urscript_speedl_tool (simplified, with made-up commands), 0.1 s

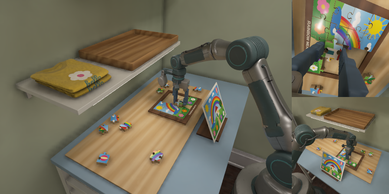R 173 643 960, 0 100 0, -86 0 51, 44. Base. Camera 694, -1 54 84, 100 1 0

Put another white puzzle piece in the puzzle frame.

speedl(in_tool([-0.002, 0.000, 0.014, 0.00, 0.00, 0.00]), a=5)
rq_move(158)
set_base([0.000, 0.000, 0.00])
